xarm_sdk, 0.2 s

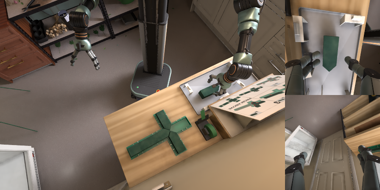R 408 -272 246, 60 1 -80, -12 99 -8, 126, tips 0 -75 146, 12 74 147, -12 74 147. L 306 476 95, -7 -16 -98, -76 -63 16, 63, tips 0 40 146, 12 -39 146, -12 -40 147. Base. Camera 759 216 943, -33 -16 -93, -26 96 -7
right.set_servo_cartesian([408.1, -272.3, 245.9, -174.2, 36.5, -169.8])
right.set_gripper_position(850)
right.move_thumb(0.0, -74.9, 145.6)
right.move_index(11.5, 73.7, 146.7)
right.move_middle(-11.5, 73.7, 146.7)
left.set_servo_cartesian([305.9, 476.3, 94.9, 171.0, -4.3, -49.3])
left.set_gripper_position(422)
left.move_thumb(0.0, 40.2, 145.7)
left.move_index(11.5, -39.2, 146.5)
left.move_middle(-11.5, -39.9, 146.8)
base.move(0.0, 0.0, 0.0)

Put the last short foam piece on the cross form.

right.set_servo_cartesian([407.9, -272.4, 246.0, -174.2, 36.4, -169.8])
right.move_middle(-11.5, 73.6, 146.8)
left.set_servo_cartesian([305.8, 476.4, 91.4, 170.9, -4.2, -49.5])
left.set_gripper_position(433)
left.move_thumb(0.0, 41.2, 145.6)
left.move_index(11.5, -40.2, 146.4)
left.move_middle(-11.5, -40.2, 146.8)
